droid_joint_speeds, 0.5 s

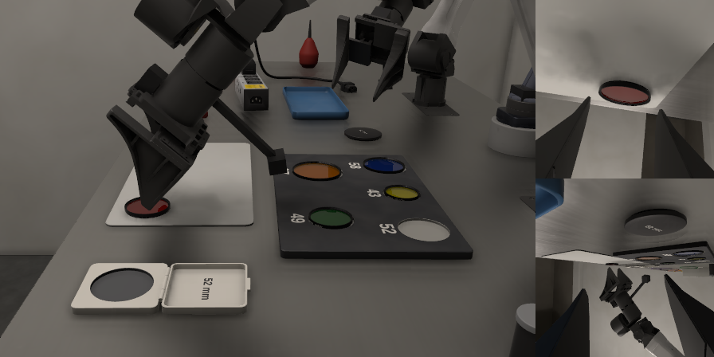R joints 41 -38 159 0 78 -19, 262 -98 75, 50 70 -51, -86 48 -17, 75. L joints 5 27 98 15 90 1, 556 253 31, 64 -6 -77, 9 100 -1, 65. Camera 452 859 287, -4 -93 -37, -100 3 2

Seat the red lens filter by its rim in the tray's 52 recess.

[0.00, 0.00, 0.00, 0.00, 0.00, 0.00, 0.00, 0.01, 0.09, -0.03, -0.07, 0.03, 0.01, 0.13]
